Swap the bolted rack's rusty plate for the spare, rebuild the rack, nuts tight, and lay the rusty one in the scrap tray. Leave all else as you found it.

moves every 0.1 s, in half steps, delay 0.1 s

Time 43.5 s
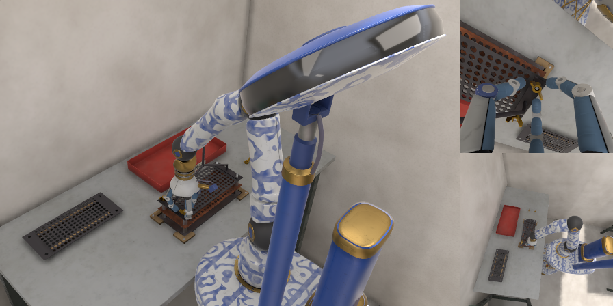C538 R483757498500600500435500424041t500470646i523513646m475515647e529634469

R502502498t500501500i499499500m502499500
Rt500504500i498499500m504498500
Rt500503501m503498501
Rt500504500
Rt500502499i496498499m504498498
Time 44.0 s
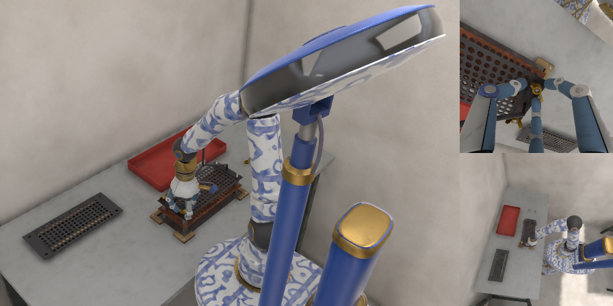C538 R483758498500600500435500424033t500475646i520512646m478512647e529634470

Rt500501500i500500501m501500499
hold
Rt500501501i499499501m501500501
R502500498500504500500t500507500i496497500m506497501
R502500496500508500500t500505500i495497500m508495501
Rt500505500i495497500m504497500
Ri495498499m501500499
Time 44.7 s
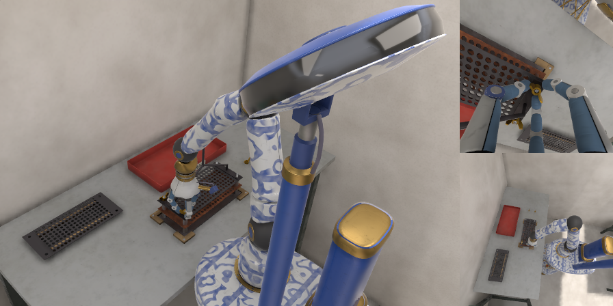C538 R483758498500600500432500426021t500482647i516509647m484509647e529634469

R502500500500502500500t500504498i496498497m505498497
R500500500500498500500i496498497m506498497
R500498500500480500500i498498498
R500498500500458500500t500504498i496497498m507497497
R500498498500436500500t500504499i494497498m508497497
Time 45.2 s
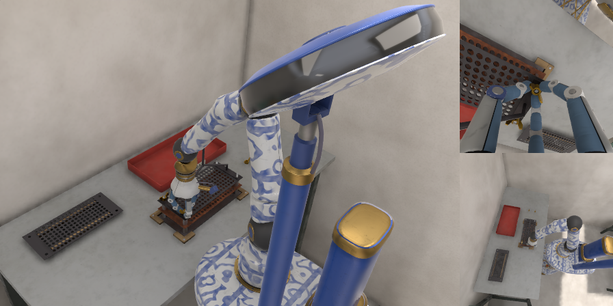C538 R483758498500600500436500423014t500484646i513507645m487507646e529634470

R500498498498420500500t500504499i493496497m509497496
R502498498498412502500i494497497m508498497
R502500500500412502500t500505498i493496496m510498496
R500500498500426500500i492495496m511498496
R500498498500444500500t500506497i492495495m512497494
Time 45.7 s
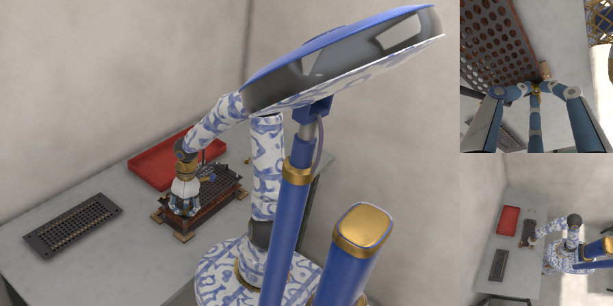C538 R483758498500600499501499400012t500486645i512507645m486505646e532635472

R500498500500470500500i491495495m511497495
R502496500500490500500
R500496500500498500500
Rt500503499i494498497m507499497
hold
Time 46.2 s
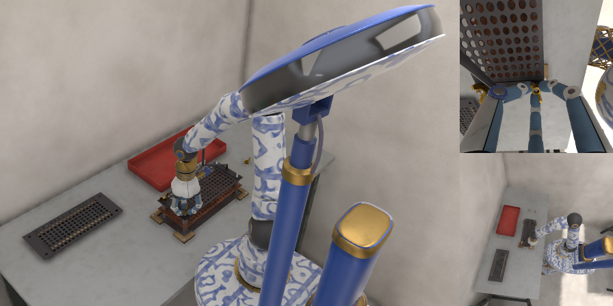C538 R483757498500600499527499404011t500486645i512506645m488505646e533635473

Ri493498497
R500496498i493498497
R500478496500502500500t500502499i494498498m506499498
R497460490m505500498
R484454466500506500500i495498498
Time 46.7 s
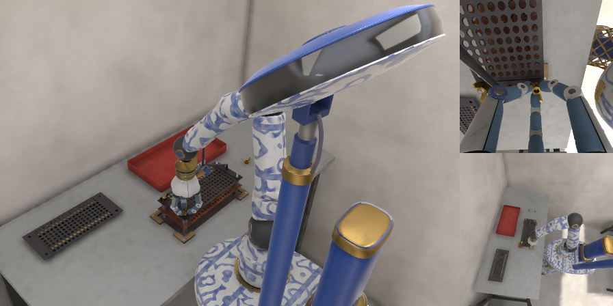C538 R483756498500600499527500404012t500486646i513507646m488505646e533634472

R470464440500512500500
R460482423500516500500i494498497m505499498
R457498413498518500500i493498497
R453512410498518500500t500503498i492497496m506498497
R455524413498520500500
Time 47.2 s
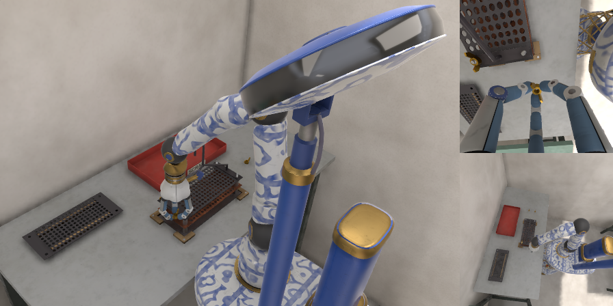C538 R475749482500600500516500401012t500486645i513507646m488506646e532631460

R458540419498522500500t500502499i493497497
R464554426498522500500
R472572441500520500500
R480586458500518502500
R489590475500516502500
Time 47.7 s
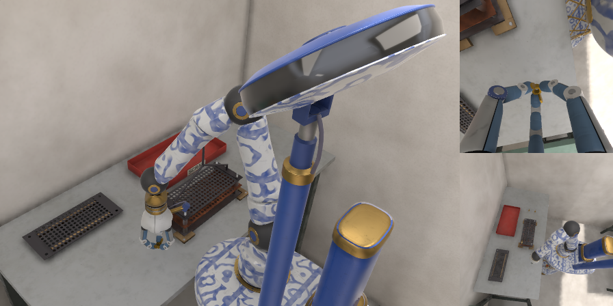C538 R465761462501600500498500400012t500486645i513507646m488506646e517636466

R493584487500512502500
R498566496500508502500
R500546500
R502522500
Rt500502499i494498497m505500498
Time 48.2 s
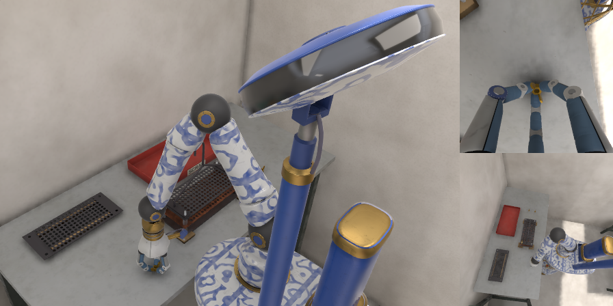C538 R464780458500600499488499401012t500486645i513507646m488506646e499645469

Rt500501500i495499498m504500499
hold
R500500500t500502499
Rt500501499i498499499m501500499
Rt500499500i501500500m499500500
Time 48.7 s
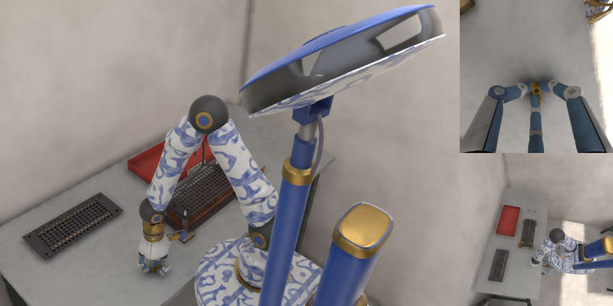C538 R464781458500600500488500401012t500486646i513507646m488506646e499646469

Ri501501500m499501500
Rt500498500i502501500m498501500
Rt500497500i502501500m498502500
Rt500494500i506503500m494505500
Rt500491501i509506501m490507501
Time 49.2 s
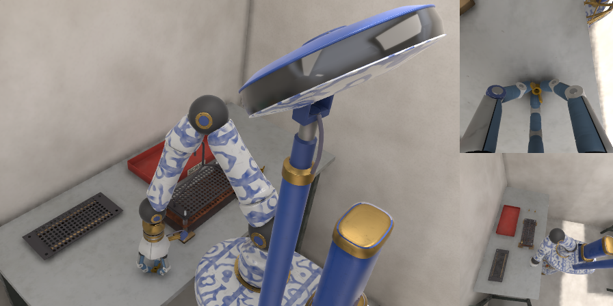C538 R464781458500600500488500401016t500483645i515508646m486506646e499646469

Rt500492501i507505501m493505501
Rt500493501i505504501m495503501
R500498500t500493501i505503501m496503501
R500480500t500489501i509505501m492506501
R500458502t500493500i506504500m494504500
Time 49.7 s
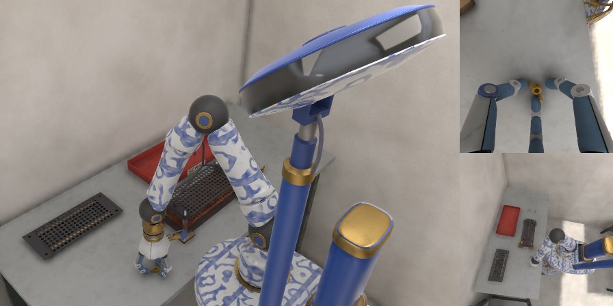C538 R464781458500600500488500401037t500472646i523513646m477513646e499646469

R500432514502508498500t500498500i503502500m497502500
R499420530506514499500t500502500
R499418548508520499500i499499500
R499424562508524497500
R500434576511528495500
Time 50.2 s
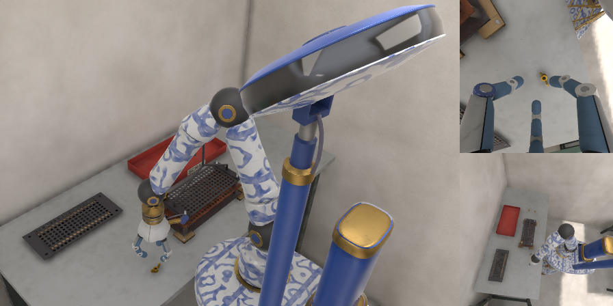C538 R464764464500600504480504402049t500468647i528517647m472516647e513637466

R497444584513530495500
R496454590513530495500
R500466595513530495500
R499480599513530493500
R499494599511528493500
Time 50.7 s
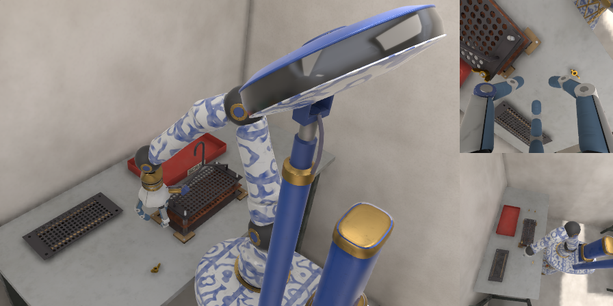C538 R463750486506599512455514412048t500468647i528516647m472516647e519635465

R500510597511526493500
R500522591509522495500
R498526570506516497500
R499524548504510498500
R499516524504504498500
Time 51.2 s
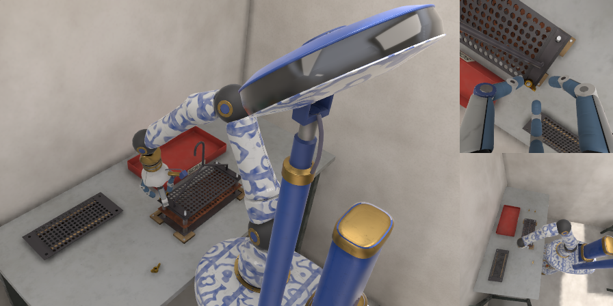C538 R463753510515597517438522425048t500468647i528516647m472516647e513641475

hold
hold
hold
R500500500
hold
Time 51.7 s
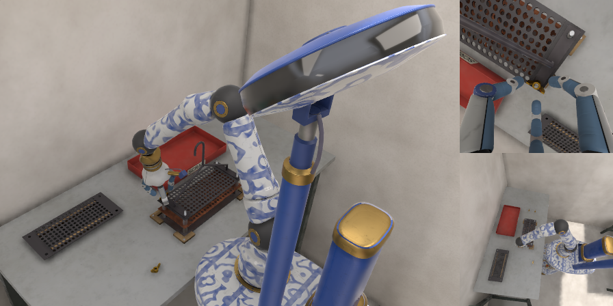C538 R463755513516597518437524426048t500468647i528516647m472516647e512643477

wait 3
R504500482
R508502465
R504506464
R498512478
R495520491
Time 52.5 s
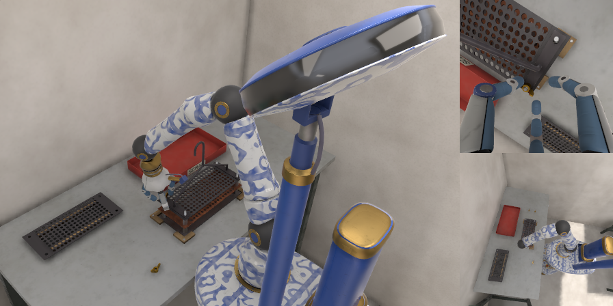C538 R464756507516597518437524426048t500468647i528516647m472516647e512641475

R496524498
R496518500
R496512504
R494506519
R492502533
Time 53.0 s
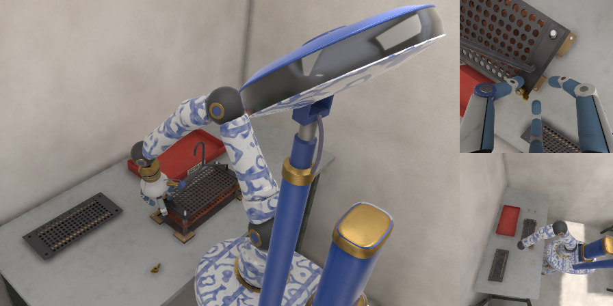C538 R463760507516597518437524426048t500468647i528516647m472516647e509643476

R478500532
R461498522
R456498497
R463498474
R482500458
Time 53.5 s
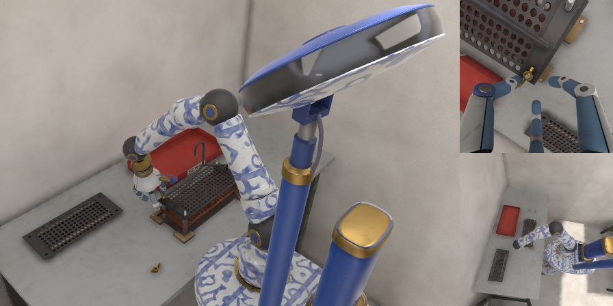C538 R456760511516597518437524426050t500465647i528516647m472516647e505647480

R505500454t500504499
R530498463t500505498
R547498479
R548498507
R537500530
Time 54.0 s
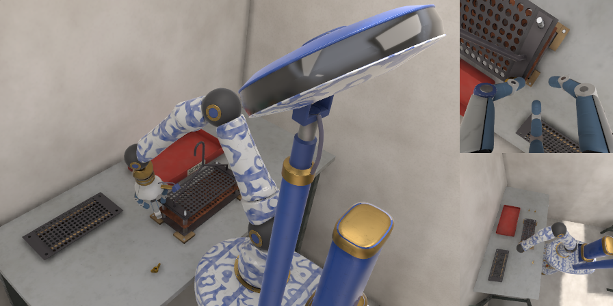C538 R460760503516597518437524426046t500471645i528516647m472516647e507644475

R515500544t500497501
R493500548t500496502
R470500535t500495502
R456500515t500495502
R455498489
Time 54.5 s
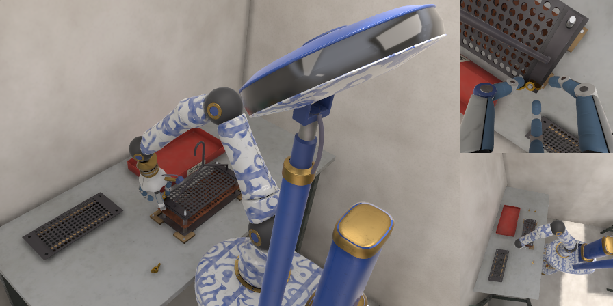C538 R460760513516597518437524426049t500467647i528516647m472516647e508646479

R465498468
R489500457t500503499
R509500455t500505499
R532498465t500506498
R550498481
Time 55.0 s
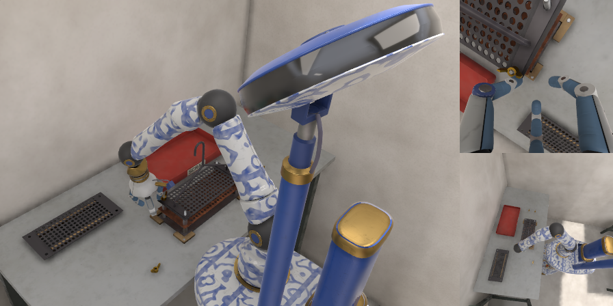C538 R455760504516597518437524426049t500467647i528516647m472516647e504646477

R547498511e530486503
R535500534
R513500546
R491500545t500496501
R469500531
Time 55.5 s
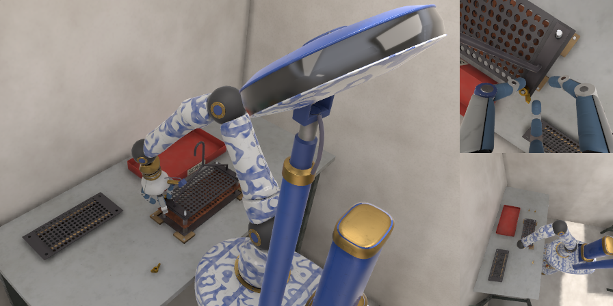C538 R463760510516597518437524426046t500471645i528516647m472516647e510644477

R454500513t500496502
R455500487t500498501
R467500466
R491498453t500503499
R513498455
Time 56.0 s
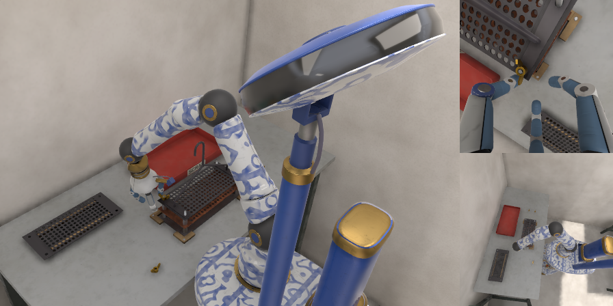C538 R454760508516597518437524426051t500463648i528516647m472516647e504647479

R536500468t500506499
R549498489
R546498517
R532500536
R509500545t500497500
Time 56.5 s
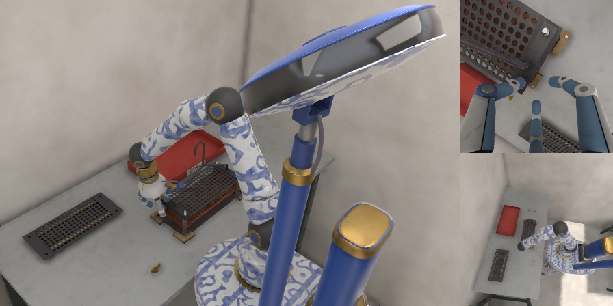C538 R463759505516597518437524426045t500472646i528516647m472516647e509643475

R485500545t500496501
R465500528t500495501
R453500507
R458498481
R470498465
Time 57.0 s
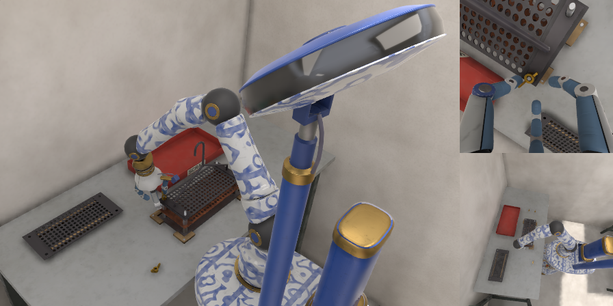C538 R456759512516597518437524426050t500465647i528516647m472516647e506647480

R495498455t500503499
R517500456t500505499
R539500470
R551496491498502502500t500503499
R550494522493502507500
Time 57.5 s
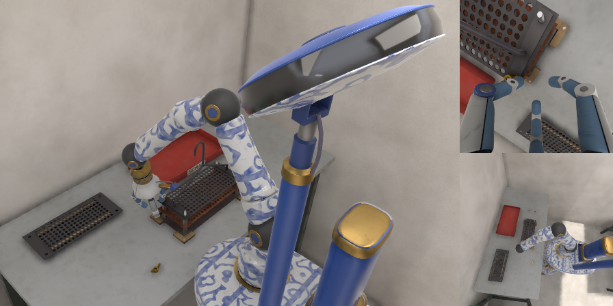C538 R459759503516597518437524426047t500469646i528516647m472516647e506644476

R540494539487502511500
R530494541482502514500t500497501
R516494534480500516500t500500501i497499500m503498500
R497492530482500516500t500503501i496498500m505497500
R483494530485498512500i496497500
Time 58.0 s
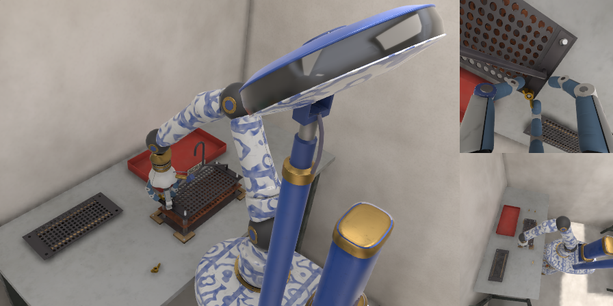C538 R466758511505600505435507424045t500470646i526515647m473516647e517642480

R488500521491500507500t500504500i496497500m499499499
R499506508i498499500m501499500
Rt500504499i496498498m506497498
Rt500502500i498499500m502499500
Rt500499500i499500500
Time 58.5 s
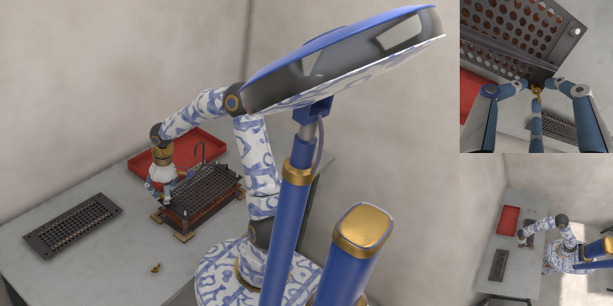C538 R464758514500600500435500424033t500476646i521512646m478513646e519644485

Rt500503499i496498499m503498499
Rt500501500i499500500m501499500
Rt500501500i498499500m502499500
Rt500504499i495497498m505497498
Rt500499500i501500500m500500501
R500500500500502500500t500499501i502501501m499500501
R500500500500518500500
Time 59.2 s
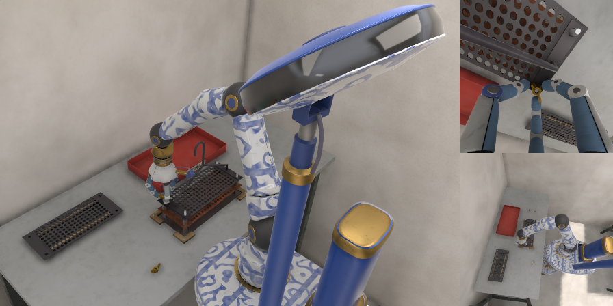C538 R464758514500600500435500424027t500478646i517510645m481511646e519644485

R500500498500530500500t500501500i500500501m502499500
R500500498500522500500t500505500i497498500m504498500
Ri496498500m504498500
R500500502500502500500t500504500i496498500m504498500
Rt500505500i496498500m504498500
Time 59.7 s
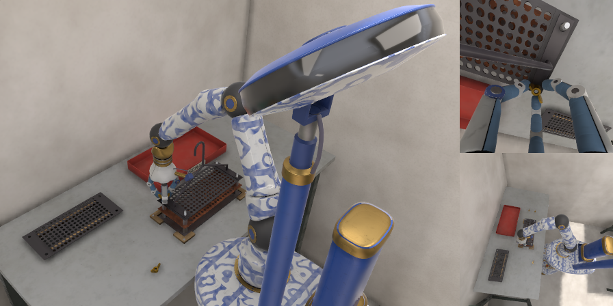C538 R464758514500600500424500435022t500481647i516510646m483509647e519644484

Rt500505500i496498500m504498500
R500500498500496500500t500503499i497498499m503498499
R500500498500478500500t500506497i493496496m508496496
R500498498500454500500t500505497m507497496
R500498498500428500500t500505498m508497497
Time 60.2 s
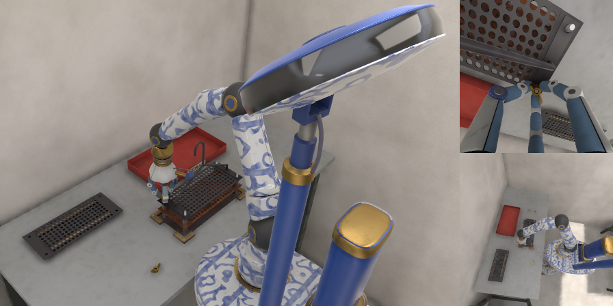C538 R464758514500600500431500427013t500486646i512508646m487506646e519644484

R500498500500408500500i494496497m508499497
R500498500500400500500t500505498i493495497m509499497
R500498500500400502500t500506497i492494496m510498496
R500498498498416502500t500507497i491494495m511497495
R500498498500438500500m510498495
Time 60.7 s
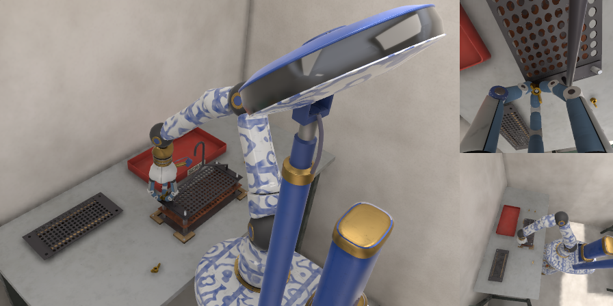C538 R464758514500600500507500400011t500486646i512507646m488506646e523646489

R500498500500466500500
R502496500
R502496500500498500500t500505498i491495496m507498497
Rt500504498i493496496m505499497
hold
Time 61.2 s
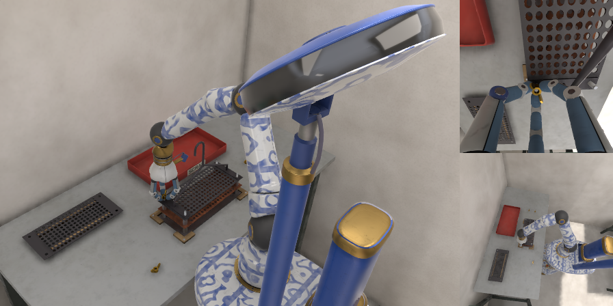C538 R464757514500600499529500404011t500486646i513507646m488506646e525646491

R500500500m506499498
R500496500t500503498i494496497
R498476500500502500500i494497497m505500498
R496456502500504500500i495497498
R481442510500510500500t500502499m504500498e507492491
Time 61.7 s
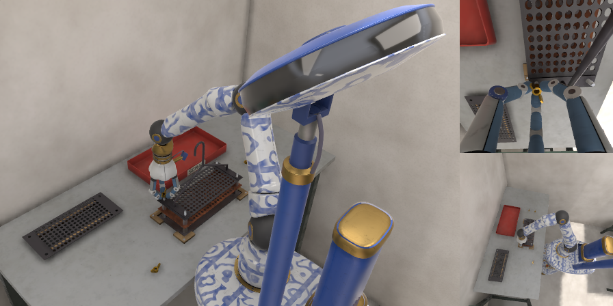C538 R464754514500600499528500404012t500486646i513507646m488506646e525646490

R462444520500516500500m503500499
R444478530500522500500i494497497
R434522535500526500500i493496496m504500498
R436558533500528500500i494497497m503500499
R447578526500530500500i493496497m504500499
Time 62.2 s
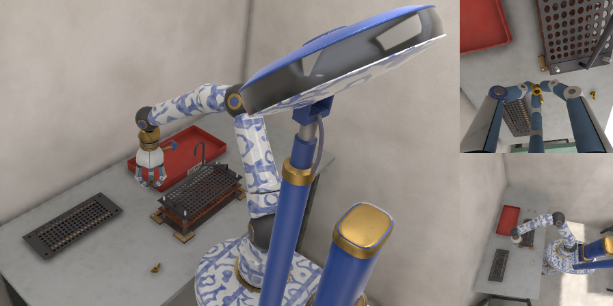C538 R451750521500600499511499401012t500486645i513507646m488507645e520649492

R457590522500530500500t500503499i493496496m505499498
R464594518502528500500
R474592513502524500500i492496496
R483584508502520502500i493496497
R491566505502512502500
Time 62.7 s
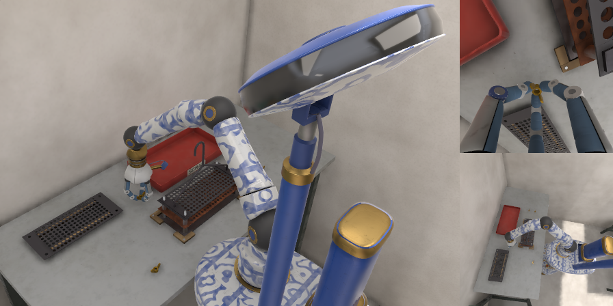C538 R442773525501600499486499401012t500486646i513507646m488507645e506665501

R496544502502506502500
R500522500
Rt500501500i494497497m502500500
R502502500m502500499
Rt500502499m504500499
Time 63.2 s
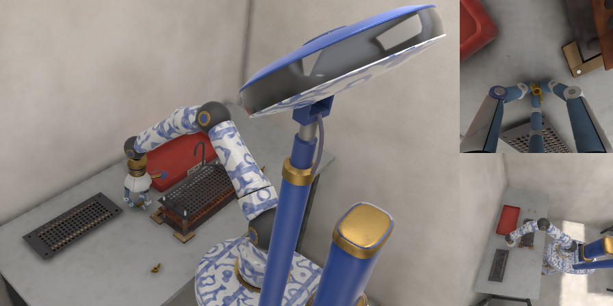C538 R441781526500600499481499402012t500486646i513507646m488507646e502670503

Ri495497498m503500499
Rt500501500i498499500m501500500
Rt500499500i501500500m499500500
Rt500498500i501501500m499501500
Rt500497500i502501500m498502500
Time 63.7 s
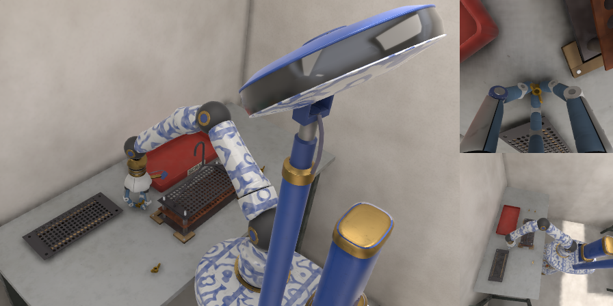C538 R441781526499600500481499402013t500486646i513508646m487506646e502670503

Rt500497500i503502500m497502500
Rt500493500i506503500m494504500
R500502500t500488501i511506501m490507501
Rt500488501i511506501m490507501
Rt500490501i510506501m491506501
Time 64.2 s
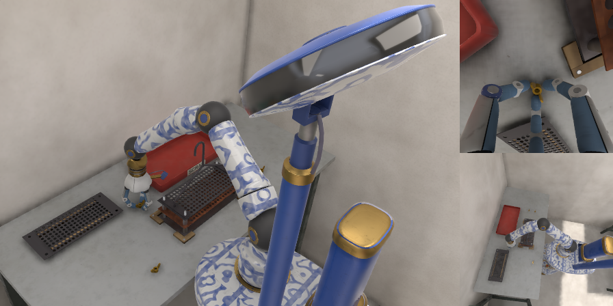C538 R441781526499600500481499402029t500477645i520511645m480511646e502670503

R502498500t500499501i502501501m498502501
R502478500t500503500i496498499m504498499
R502450502500502500500t500509498i489494497m511494497
R509420507500510500500t500511496i486492494m514491494
R521402514500518500500t500499501i502501502m498501502
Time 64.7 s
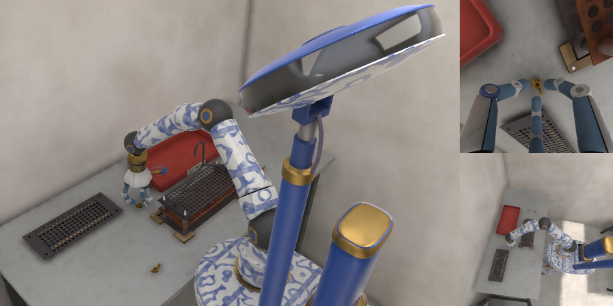C538 R441774526499600500480500402025t500478645i518510644m483510644e504668502

R530396519500526500500t500497502i504502503m496502503
R534394520498532498500t500501501i499500501m501500501
R540398518498534498500t500499501i502501501m498501501
R542400517500536500500
R549398515500540500500m496502501
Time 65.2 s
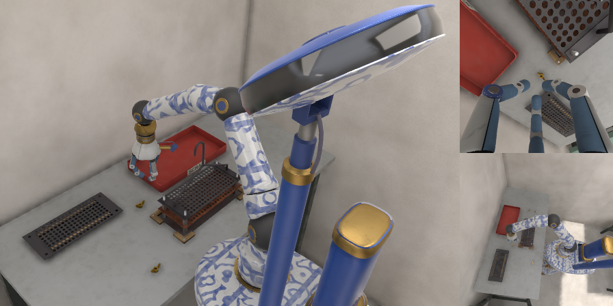C538 R450747531500600500455500411025t500479646i517510646m483510646e513654494

R551402514498540498500
R533438508498526498500
hold
hold
R522464504500516500500
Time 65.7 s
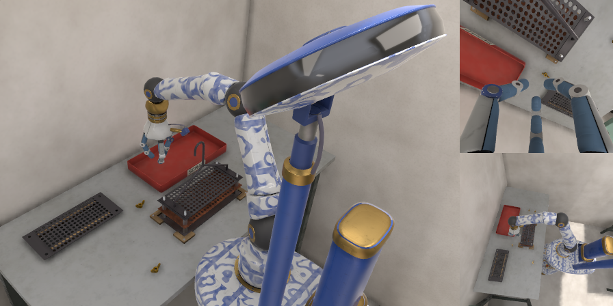C538 R458731533500600499436499423030t500477647i520511646m480511646e521645487

R548426505500534500500
R564408503500542500500
R568412501500540498500
R575416496498538498500
R582426487498536500500
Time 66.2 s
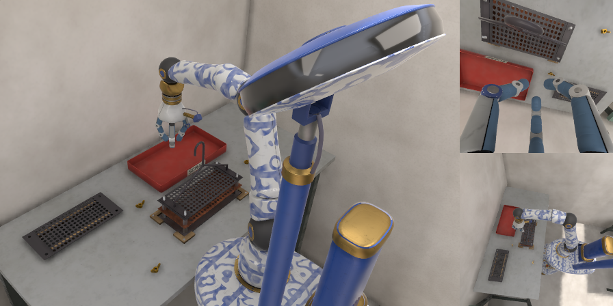C538 R471712534500600500416500445030t500477647i520511646m480511646e527638478

R587448475498532500500
R588472467500528498500
R568516469500522498500
R541552476498514498500t500503500i498499500m502499500
R517562490498506500500t500505500i493496500m507496500
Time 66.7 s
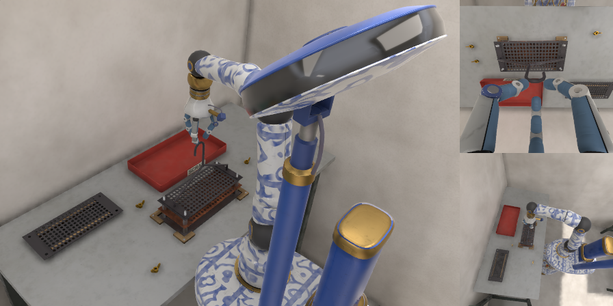C538 R491706527499600500405499468030t500477647i520511646m480511646e536631461

R504548496t500505500i496498500m504498500
R500526498t500505500i496498500m504498500
R500508500t500505500i496498500m504498500
Rt500505500m504498500
Rt500505500i496497500m504497500
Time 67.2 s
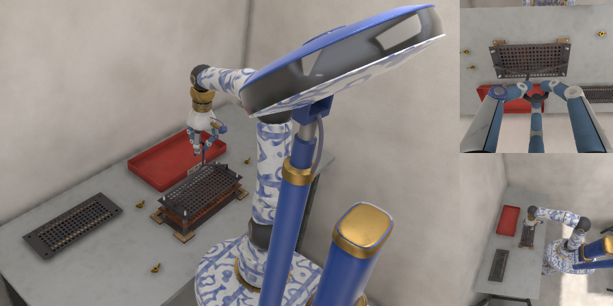C538 R492714526499600500405499470016t500484647i514508647m486508647e536631461

R500500500t500505500i496497500m504497500
Rt500505500i496497500m505497500
Rt500505500i495498500m505498500
Rt500505500i495498500m505497500
Ri495497500m505497500
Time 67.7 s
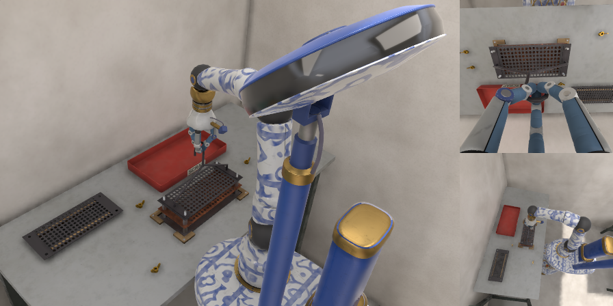C538 R492714526499600500405499470001t500492647i508505647m492505647e536631461

Rt500505498i495496497m506496497
Rt500506497i493496496m507496496
Ri494497496
Rt500506497i493496496m507496496
hold
R500498500
R500492500
R502486502m506496496
R507482507i494496496
